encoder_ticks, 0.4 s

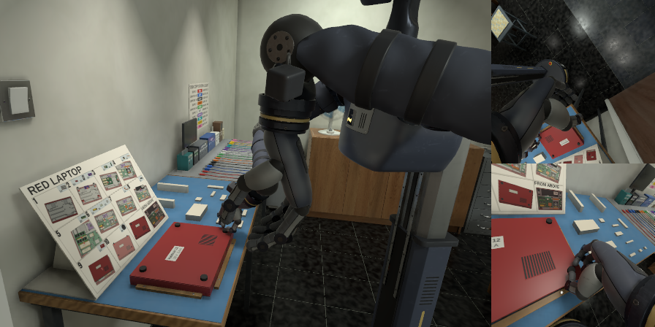R joints 50 32 -98 108 15 -100 152, 443 -142 32, 24 14 -96, 50 -87 0, 6, tips 18 32 106, 18 60 107, 6 45 63, -10 43 56, -22 42 51. L joints 74 80 -62 118 92 -99 -157, 445 380 330, 62 -16 -77, 74 -21 64, 31, tips 15 -24 124, 21 -70 125, 4 -69 125, -12 -69 122, -28 -72 110. Torso joints 797. Base. Camera 484 724 522, -11 -95 -29, -99 10 4
2614,2406,932,3281,2216,914,3773,6,18,32,106,18,60,107,6,45,63,-10,43,56,-22,42,51,2887,2958,1340,3395,3089,921,256,31,15,-24,124,21,-70,125,4,-69,125,-12,-69,122,-28,-72,110,797,0,0,2048

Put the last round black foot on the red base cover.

2619,2411,939,3295,2222,904,3768,10,17,29,106,17,64,107,6,43,70,-10,41,61,-21,40,56,2886,2957,1340,3394,3089,922,256,31,15,-24,124,21,-70,125,4,-69,125,-13,-69,122,-28,-71,109,798,0,0,2048
